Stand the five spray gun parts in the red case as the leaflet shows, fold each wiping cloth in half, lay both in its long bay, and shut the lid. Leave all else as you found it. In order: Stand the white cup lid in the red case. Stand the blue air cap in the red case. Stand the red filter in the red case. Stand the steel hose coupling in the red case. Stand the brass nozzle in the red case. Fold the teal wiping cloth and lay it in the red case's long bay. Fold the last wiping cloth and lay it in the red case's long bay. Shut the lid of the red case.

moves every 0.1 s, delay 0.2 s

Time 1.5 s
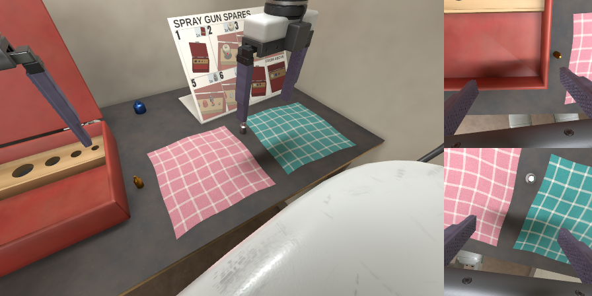C546 R523558339500600500581500559128e592491310 L429551294500600500581500558128e395496228 E464546

hold
E510500
E535502
E568503
E596504
E610505
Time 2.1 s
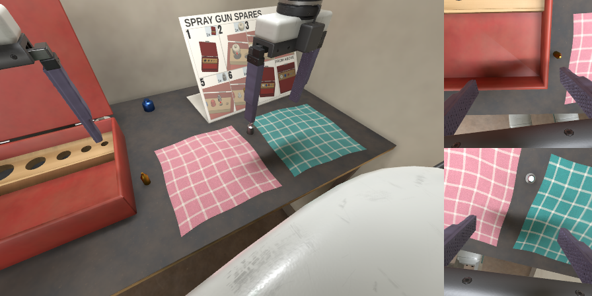C546 R531558336500600500585500552128e598491302 L434551299500600500586500552128e395496236 E469547

E603505
E577503
hold
hold
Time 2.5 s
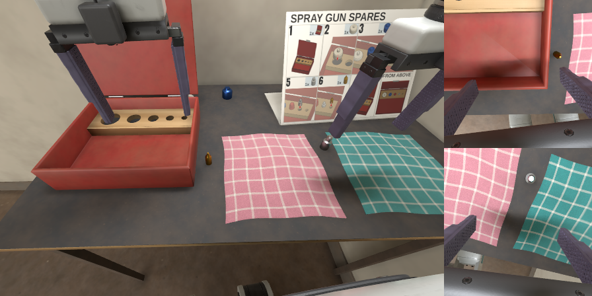C547 R572557313500600500599500511128e618490253 L469550320500600500599500510128e407496280 E494548

hold
hold
hold
hold
hold
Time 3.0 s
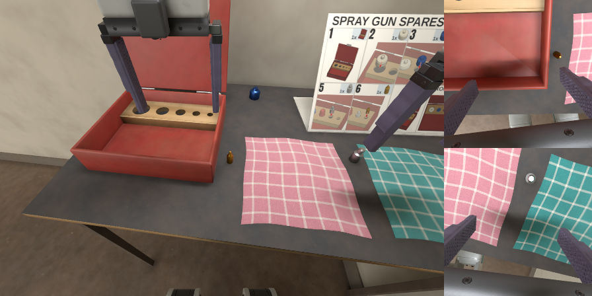C548 R580557304500600500600500500128e620490240 L478550323500600500600500500128e412496289 E500548

R500498500 L500498500
R500493500e500493500 L500493500e500493500
R500484500e500484500 L500484500e500484500
R500477500e500478500 L500477500e500478500
R500474500e499477500 L500474500e501477500
R500476500e499478500 L500476500e501478500
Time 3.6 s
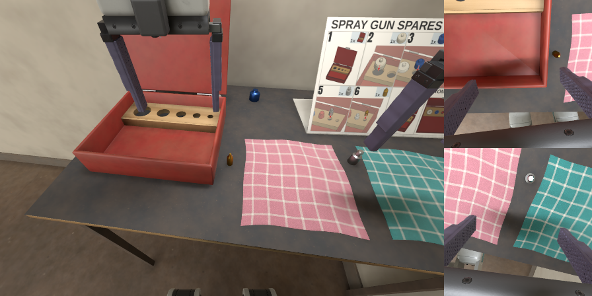C548 R580557304500600500600500500128e620489240 L478550323500600500600500500128e412494289 E500548

R500479500e500479500 L500479500e500479500
R500479500e500479500 L500479500e500479500
R500482500e500480500 L500482500e500480500
R500489500e501484501 L500489500e499484501
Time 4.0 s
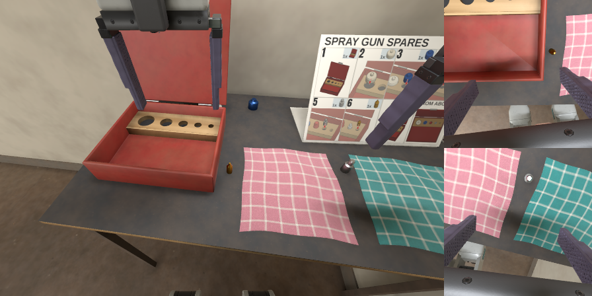C548 R580556304500600500600500500128e619489240 L478549323500600500600500500128e412494289 E500548

hold
hold
L500500500
hold
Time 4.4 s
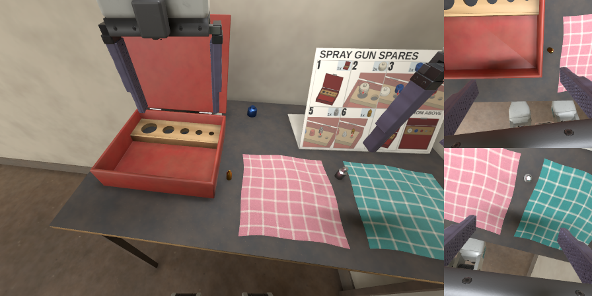C548 R580558304500600500600500500128e620490241 L478551323500600500600500500128e412496289 E500548

hold
B500500503
B500500511
B500500524
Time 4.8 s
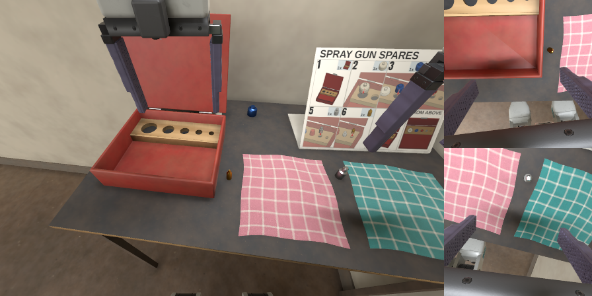C548 R580557304500600500600500500128e620490240 L478550323500600500600500500128e412496289 E500548

L499500500 B500500537
R499500501 B500500549
L499500500 B500500559
R499499500 L499500500 B500500567
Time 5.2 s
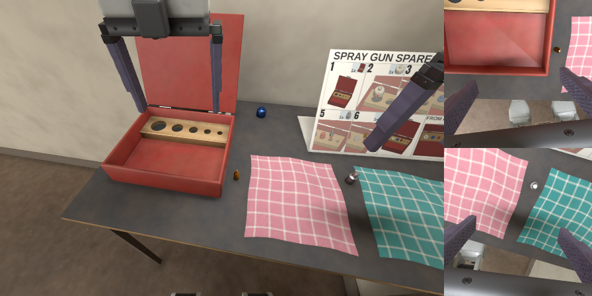C548 R580557305500600500600500500128e619490243 L478550323500600500600500500128e410496287 E500548

R499499500 B500500572
B500500574
B500500574
R500500500 B500500572
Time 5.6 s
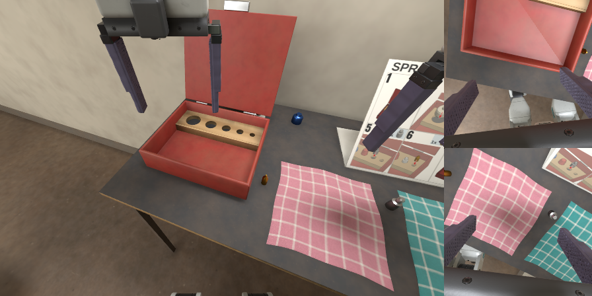C548 R580557305500600500600500500128e619490241 L478550323500600500600500500128e412496289 E500548

B500500566
B500500558
B500500549
B500500538
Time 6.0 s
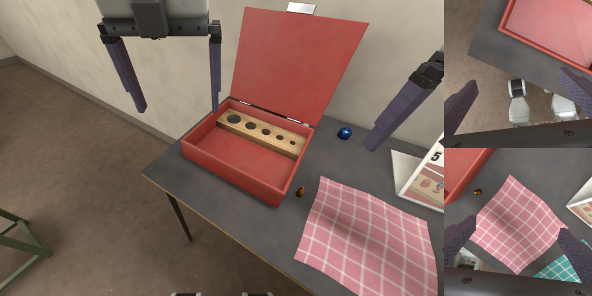C548 R580557305500600500600500500128e619490241 L478550323500600500600500500128e412496289 E500548

B500500525
R501500499 B500500511
R502500499 L502500500
hold
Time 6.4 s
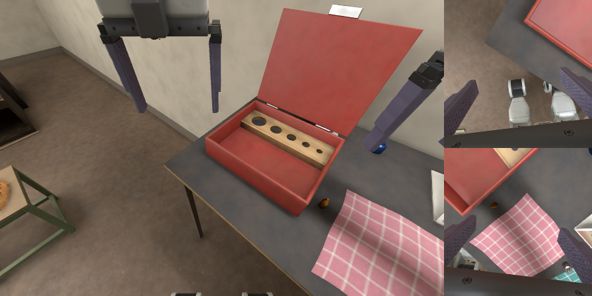C548 R580557305500600500600500500128e620490241 L478550323500600500600500500128e412496289 E500548

hold
hold
hold
R501500500
R504499501501500501500
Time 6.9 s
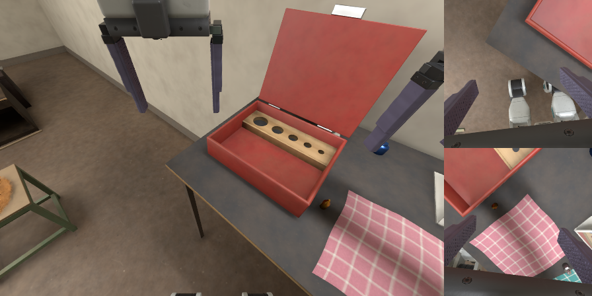C548 R580557305500600500600500500128e620490240 L478550323500600500600500500128e412496289 E500548

R510498502502500502500e504504493
R515497504503499502500e506506490
R520497505504499503500e509510487
R524498504504499504500e511514484
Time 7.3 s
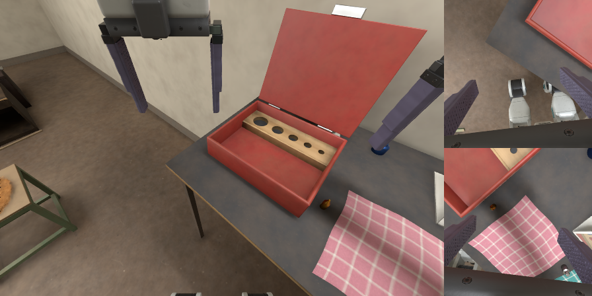C548 R584557305498600503600502501128e622492238 L478550323500600500600500500128e412496289 E500548

R528499504505498504500e512518483
R530501505506496505500e513522483
R530504505506495506500e514525483
R530508505506494506500e513528486
